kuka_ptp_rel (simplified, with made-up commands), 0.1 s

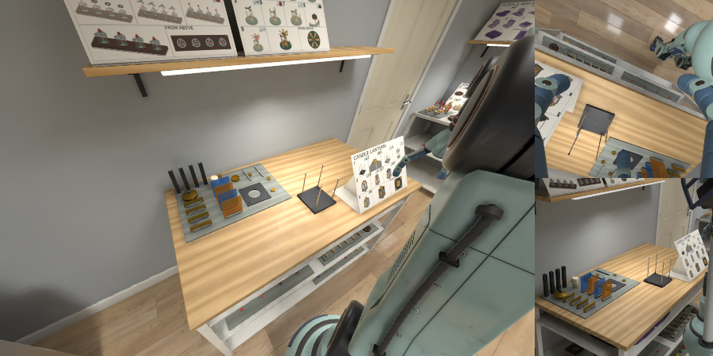R joints 73 6 93 5 80 -158, 145 -402 392, 0 0 -100, 10 100 0, 126, tips 0 -71 147, 61 35 147, -61 35 147. Torso joints 312. Base. Head -30 40. Camera 43 167 715, 67 -39 -64, -50 -86 0

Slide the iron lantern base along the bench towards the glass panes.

PTP_REL {A1 -1.73, A2 0.57, A3 0.17, A4 -0.09, A5 -0.83, A6 4.04}
GRIP(110.3)
SET_index({index_x -3.2, index_y -1.9, index_z 0.8})
SET_middle({middle_x 3.2, middle_y -1.9, middle_z 0.9})
